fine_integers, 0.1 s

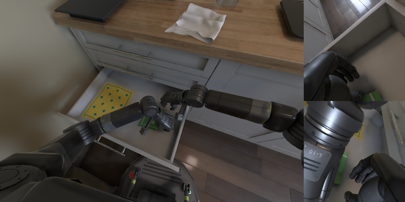R 482 32 572, 0 0 -100, 36 93 1, 26, tips 15 26 124, 21 67 125, 4 67 125, -12 68 121, -28 70 109. L 376 43 510, 4 18 -98, 14 97 18, 25, tips 15 -27 124, 21 -66 125, 4 -67 125, -13 -67 122, -28 -69 109. Base. Head 14 46. Camera 210 19 1154, 44 17 -88, 23 -97 -7
48162,3166,57150,5807,30859,78,2628,1547,2595,12398,2087,6730,12534,387,6716,12514,-1232,6799,12112,-2803,7005,10936,37576,4330,50959,2154,30971,2860,2458,1500,-2686,12429,2101,-6594,12520,411,-6694,12532,-1299,-6706,12209,-2777,-6883,10941,0,0,0,2445,8039

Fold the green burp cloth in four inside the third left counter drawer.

48166,3192,57147,5808,30858,73,2677,1539,2576,12399,2097,6776,12476,384,6710,12516,-1293,6718,12175,-2815,7012,10958,37527,4280,52399,1958,31131,1708,2496,1491,-2662,12430,2089,-6541,12588,414,-6687,12535,-1296,-6712,12206,-2754,-6828,10934,1,-8,3,2440,8042
